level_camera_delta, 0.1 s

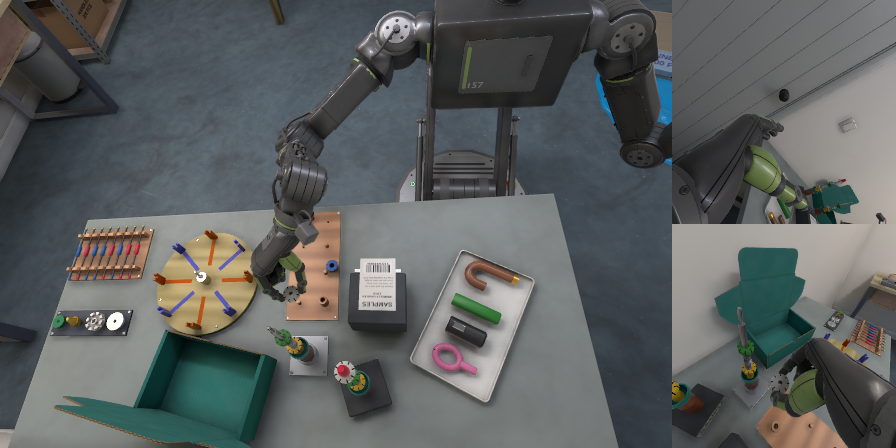R -205 684 217, 15 89 -43, -95 1 -31, 14, tips 14 24 124, 15 63 126, 6 44 68, -10 41 61, -21 40 55. L 577 591 352, -92 -8 -37, -36 -12 92, 96, tips 15 12 123, 21 -106 124, 4 -106 125, -13 -107 122, -28 -104 102. Base. Camera 878, -15 88 45, 99 17 0

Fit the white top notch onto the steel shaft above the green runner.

R492455477499490501486t501507499i501494498m500500500r500500500l500500500 L500500500500500500500 B500500500
